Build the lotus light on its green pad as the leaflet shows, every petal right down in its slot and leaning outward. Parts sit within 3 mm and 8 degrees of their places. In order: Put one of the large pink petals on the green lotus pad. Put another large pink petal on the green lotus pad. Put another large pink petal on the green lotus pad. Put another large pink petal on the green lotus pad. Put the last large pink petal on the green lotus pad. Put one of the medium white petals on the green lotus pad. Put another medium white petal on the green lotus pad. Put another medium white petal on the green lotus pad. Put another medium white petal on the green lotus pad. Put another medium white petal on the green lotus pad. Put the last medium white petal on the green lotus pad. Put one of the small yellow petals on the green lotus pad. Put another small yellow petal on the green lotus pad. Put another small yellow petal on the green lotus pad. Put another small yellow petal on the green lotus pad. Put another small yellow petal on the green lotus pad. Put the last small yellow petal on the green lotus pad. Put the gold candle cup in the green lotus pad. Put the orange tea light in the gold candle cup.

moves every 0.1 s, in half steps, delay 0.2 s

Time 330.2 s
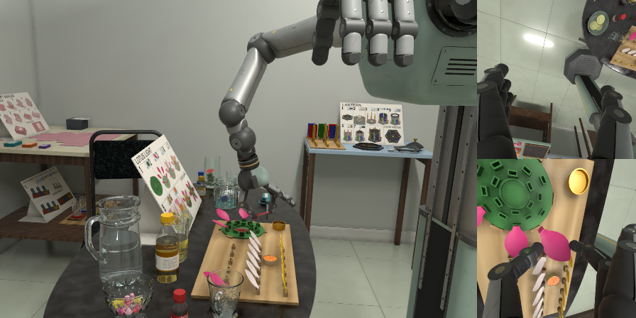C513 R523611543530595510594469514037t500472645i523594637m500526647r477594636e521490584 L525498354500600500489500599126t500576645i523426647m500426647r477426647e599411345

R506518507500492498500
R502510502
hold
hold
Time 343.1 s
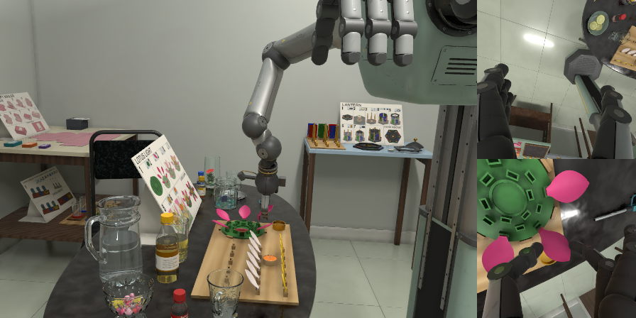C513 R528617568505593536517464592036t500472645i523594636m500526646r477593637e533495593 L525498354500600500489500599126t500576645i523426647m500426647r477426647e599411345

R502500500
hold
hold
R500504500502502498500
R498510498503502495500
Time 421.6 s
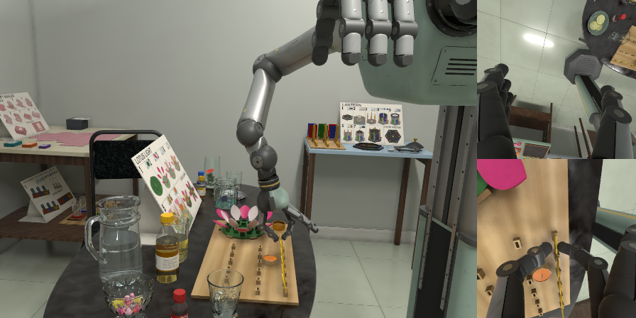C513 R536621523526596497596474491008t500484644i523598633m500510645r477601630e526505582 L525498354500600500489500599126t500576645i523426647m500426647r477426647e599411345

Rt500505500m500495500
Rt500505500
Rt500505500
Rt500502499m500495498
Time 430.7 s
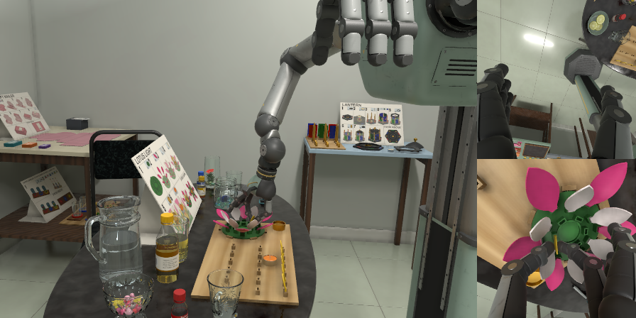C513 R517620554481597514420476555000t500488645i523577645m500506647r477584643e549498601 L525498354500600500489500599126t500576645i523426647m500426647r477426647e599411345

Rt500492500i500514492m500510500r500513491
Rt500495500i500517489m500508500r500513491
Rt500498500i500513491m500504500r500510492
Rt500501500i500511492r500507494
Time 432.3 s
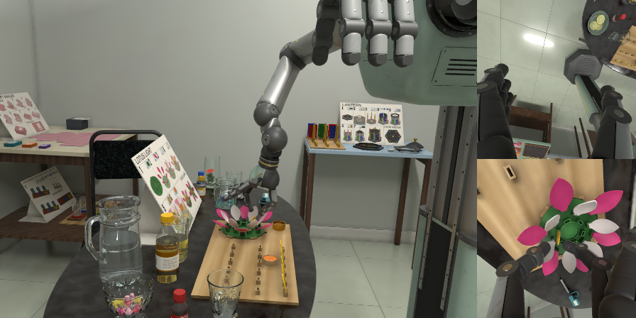C513 R520611550484598512406481529017t500482645i523600632m500516647r477602629e548494602 L525498354500600500489500599126t500576645i523426647m500426647r477426647e599411345

R511500467506420480500
R511500467504420481500
R512498469503420483500e467504478
R512498469501420484500
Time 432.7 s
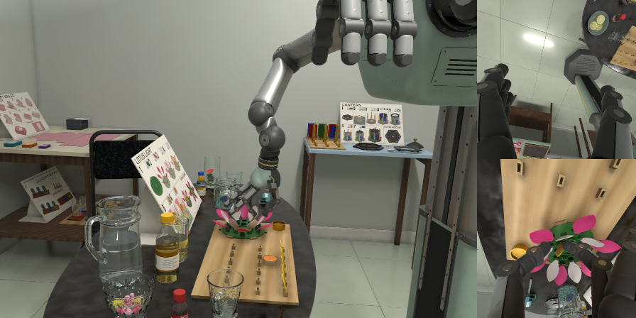C513 R522611543492599510405495469017t500482645i523599632m500516647r477602629e543497598 L525498354500600500489500599126t500576645i523426647m500426647r477426647e599411345

R509500467500420482500
R511500467498420482500
R511498467497420484500
R511498467495418485500
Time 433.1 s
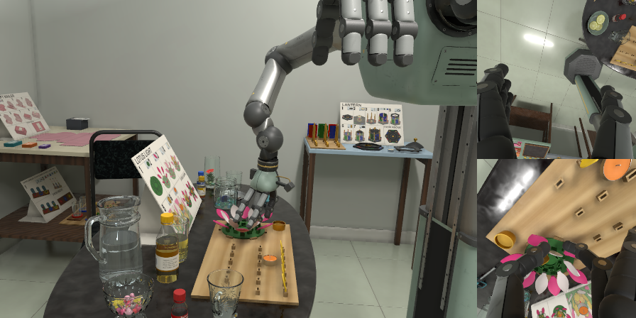C513 R524611536500600507441506420017t500482645i523599632m500516647r477602629e536498594 L525498354500600500489500599126t500576645i523426647m500426647r477426647e599411345

R512500469493420485500e470502476
R512500469491418486500
R511500467489420486500
R511500467487420486500
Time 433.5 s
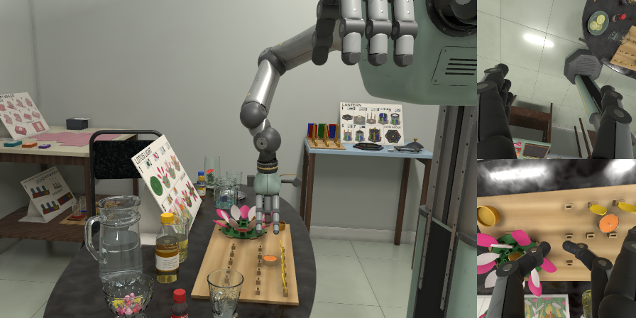C513 R527611529508600504500504400017t500482645i523599632m500516647r477602629e530500589 L525498354500600500489500599126t500576645i523426647m500426647r477426647e599411345

R510498469487420488500
R512498469485420489500e472500473
R512500469483420489500e471498471
R510500469481420490500
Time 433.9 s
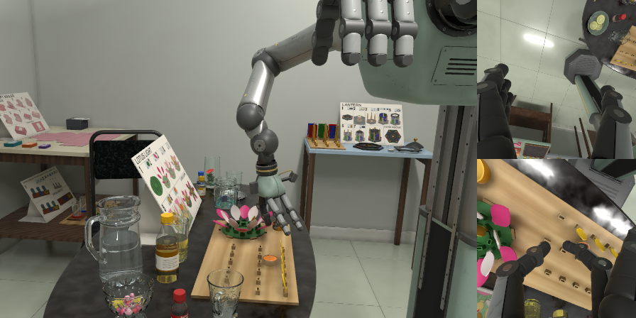C513 R529611522515599502557492418017t500482645i523599632m500516647r477602629e525501584 L525498354500600500489500599126t500576645i523426647m500426647r477426647e599411345

R510500469479422490500
R511500473482432492500
R510502478484444493500
R509508486489464496500
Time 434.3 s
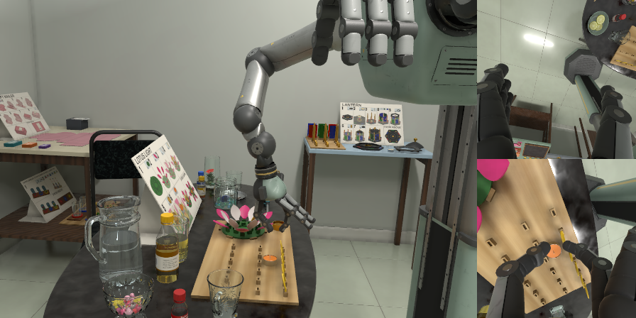C513 R531611515523597499591478466017t500482645i523599632m500516647r477602629e519501578 L525498354500600500489500599126t500576645i523426647m500426647r477426647e599411345

R509512492493480497500
R505510497
R504508501
R502504502
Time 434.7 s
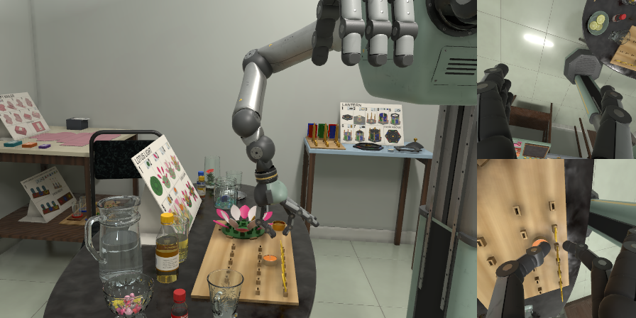C513 R533613511527596498596473491017t500482645i523599632m500516647r477602629e517502575 L525498354500600500489500599126t500576645i523426647m500426647r477426647e599411345

hold
hold
hold
R505514503
R509526502500498500500
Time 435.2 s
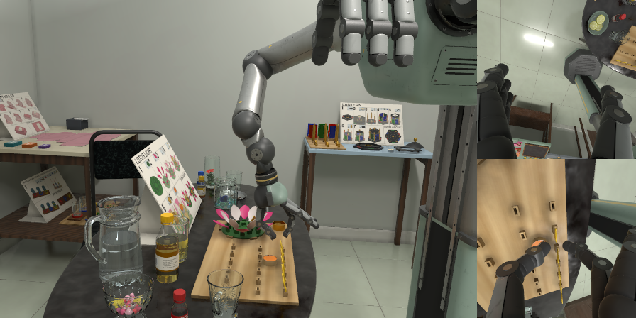C513 R533614511527596497596473490017t500482645i523599632m500516647r477602629e517503574 L525498354500600500489500599126t500576645i523426647m500426647r477426647e599411345

R511528502
R508524500
R506518501
R504510501
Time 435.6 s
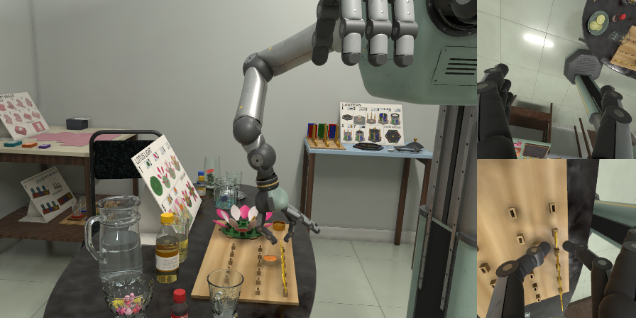C513 R534619512527596498596473491017t500482645i523599632m500516647r477602629e518505573 L525498354500600500489500599126t500576645i523426647m500426647r477426647e599411345

hold
hold
hold
Rt500504500i500503497m500496500
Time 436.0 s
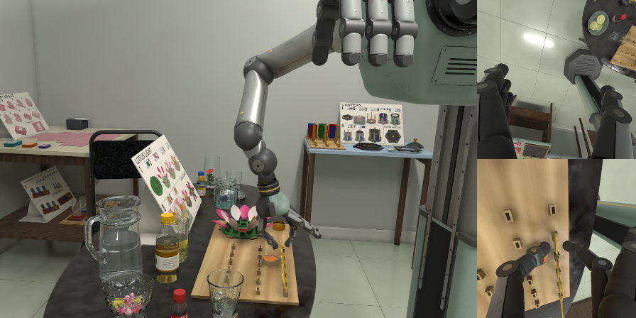C513 R534621512527596498596473491017t500482645i523599632m500516647r477602629e518507573 L525498354500600500489500599126t500576645i523426647m500426647r477426647e599411345

Rt500505500m500495500
Rt500505500m500495500
R502500500t500505500m500495500
Rt500505500m500495500
Rt500505500m500495500
Rt500505500m500494500
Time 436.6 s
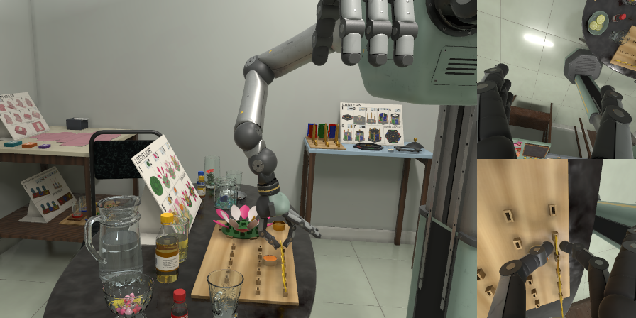C513 R534621512527596498596473491007t500487645i523599633m500512647r477602629e518507573 L525498354500600500489500599126t500576645i523426647m500426647r477426647e599411345

Rt500502499m500497499
Rt500504498i500503498m500493497r500498502
Rt500506497i500499501m500490495r500494505
Ri500495504
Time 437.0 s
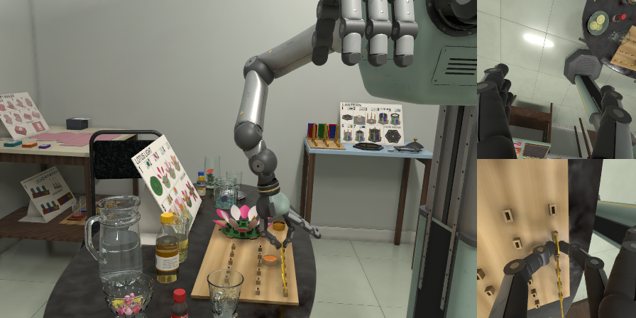C513 R534621512527596498596473491000t500491645i523599633m500507647r477602629e518507573 L525498354500600500489500599126t500576645i523426647m500426647r477426647e599411345

Rt500507498i500493506r500494505
Rt500507497i500493506r500494505
R500496502i500494504r500493505
R500490502t500506497i500496503r500493505
